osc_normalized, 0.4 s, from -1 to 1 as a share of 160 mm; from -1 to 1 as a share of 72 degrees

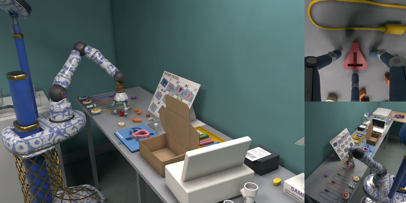R 411 -188 909, 0 0 -100, 73 -68 0, 70, tips 0 -43 146, 38 22 147, -38 22 147. Base. Camera -684 -1743 1657, 62 71 -34, 74 -67 -5

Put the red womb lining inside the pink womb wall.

[-0.001, -0.001, -0.009, 0.000, 0.000, 0.000, 0.19, 0.000, 0.016, -0.003, -0.025, -0.011, -0.006, 0.021, -0.013, -0.006, 0.000, 0.000, 0.000]
